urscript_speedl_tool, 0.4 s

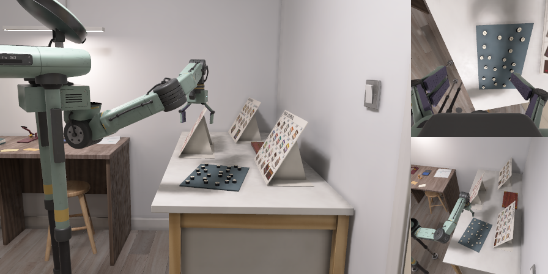R -35 237 1575, 0 100 0, 96 0 -28, 120. Base. Camera 462, 0 19 98, 100 -1 0

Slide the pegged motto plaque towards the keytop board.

speedl(in_tool([0.000, 0.000, 0.000, 0.00, 0.00, 0.00]), a=5)
rq_move(0)
set_base([0.156, 0.184, -0.243])
